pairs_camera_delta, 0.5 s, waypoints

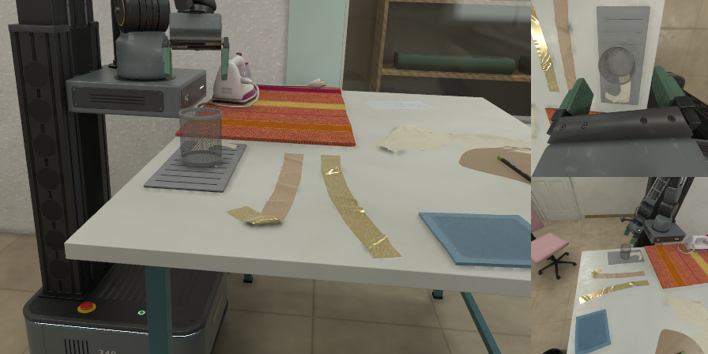R -130 -199 961, 2 100 -9, -100 1 -10, 94. Camera 1067, 3 -94 -33

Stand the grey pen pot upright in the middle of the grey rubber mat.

done
